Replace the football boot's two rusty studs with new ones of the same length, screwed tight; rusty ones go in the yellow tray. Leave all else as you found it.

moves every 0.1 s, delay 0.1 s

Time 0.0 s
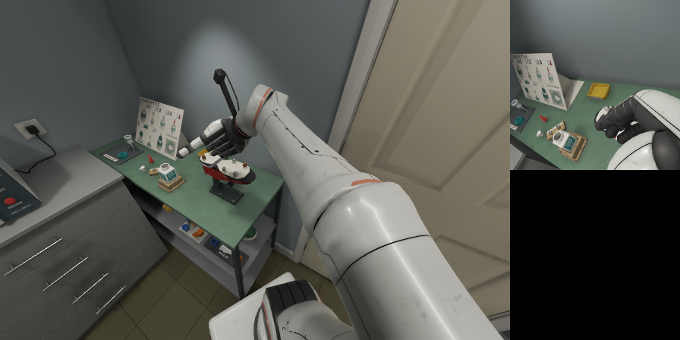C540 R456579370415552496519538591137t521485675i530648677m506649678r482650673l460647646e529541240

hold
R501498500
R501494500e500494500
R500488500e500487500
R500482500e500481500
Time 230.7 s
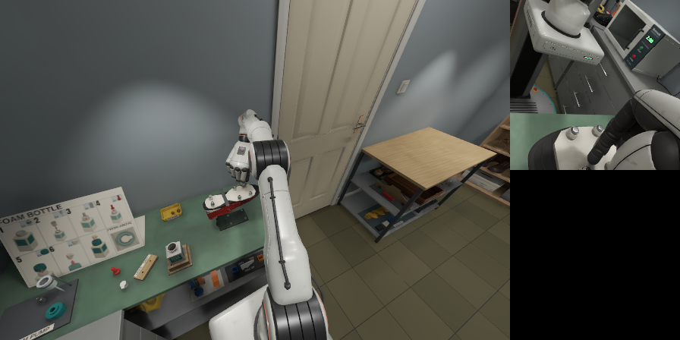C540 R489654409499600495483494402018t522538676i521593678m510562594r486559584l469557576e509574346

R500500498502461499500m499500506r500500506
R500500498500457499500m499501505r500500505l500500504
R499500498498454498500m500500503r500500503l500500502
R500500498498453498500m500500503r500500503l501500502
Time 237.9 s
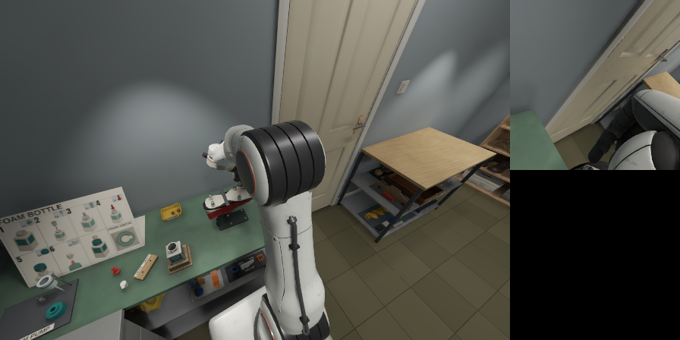C540 R490656410503600503550495586012t522543676i522590678m509562605r486557593l470555584e511538297

R501501499501489501500t499502500
Rt499503500i500495500
Ri500495500
Rt500503500i501495500
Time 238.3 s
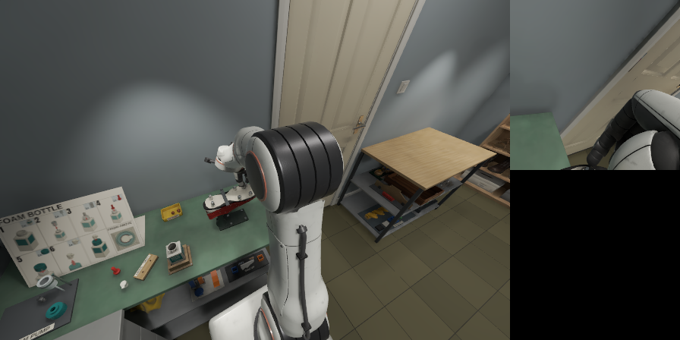C540 R489656410502600504542495591006t522546676i522584678m509562605r486557593l470555584e513537295

Rt500503500i501495500
R502501499500505500500t500504500i500499500
R501501499501514500500t500504500
R501501499502523499500t500505499i501493498m500500499
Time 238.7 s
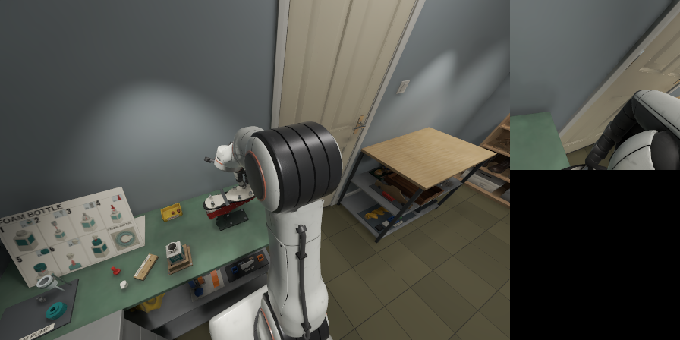C540 R490656410502600504550495586003t521548677i522582679m509562605r486557593l470555584e512538296

R500501499501530499500t501511496i502485495m500500496r500501496l500501497
R500501499500533499500t503519494i504478492m500499495r500500496l501500496
R500501499500535499500m500500495r500500496l501501496
R500500499500536499500m500500495r500500496l501501496
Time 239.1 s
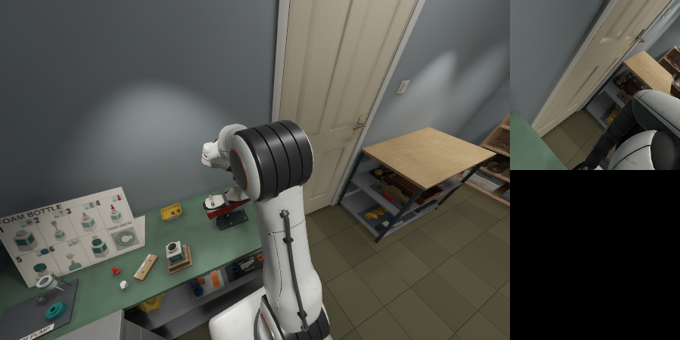C540 R490656410504600504584494554001t521548676i524579678m509562600r486557589l470556580e505542306

R499500500499536499500t503519494m500500496r500500496
R499500500499536500500m500500496r500501496l500501497
R499500500499537500500m500500496r500501496l500501497
R499500500500538500500m500500496r499501496l500501497
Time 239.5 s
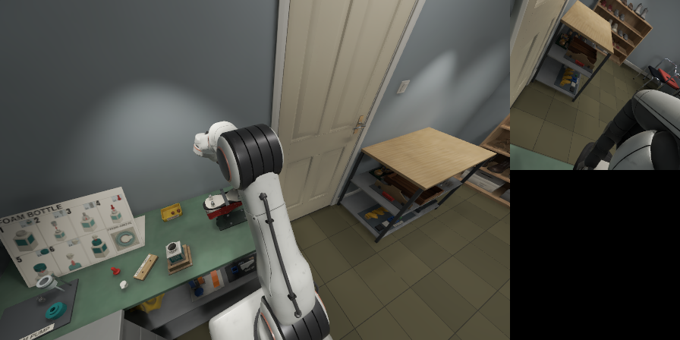C540 R490656409505600501600494504001t521549676i524580678m509562595r486558584l470558576e497551319

R499500500500538499500m500500496r499501496l500501497
R499500500499539500500
R500500500499539500500t504518494m500501497r500502498l500501498
R500500500500541500500
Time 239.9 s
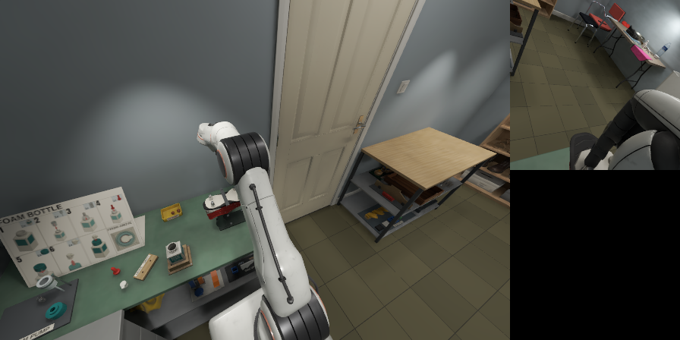C540 R489656409506600497586494449001t521549676i524580678m509562590r486559580l469559573e495563333

R500500501500543501500
R500500501500544501500m500501499r499502499
R500500501501543501500
R500500501501540501500
